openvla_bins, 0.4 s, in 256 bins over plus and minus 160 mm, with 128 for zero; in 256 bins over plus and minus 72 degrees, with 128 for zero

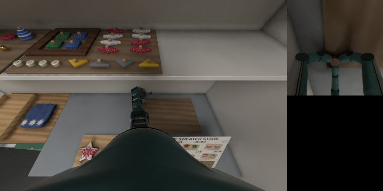R -23 49 967, 0 57 82, -49 72 -49, 21, tips 0 -19 135, 16 9 135, -16 9 135. Base. Camera 833, 0 -56 -83

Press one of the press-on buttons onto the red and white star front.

128 121 118 128 128 128 10 128 128 128 128 128 128 128 128 128 128 128 128
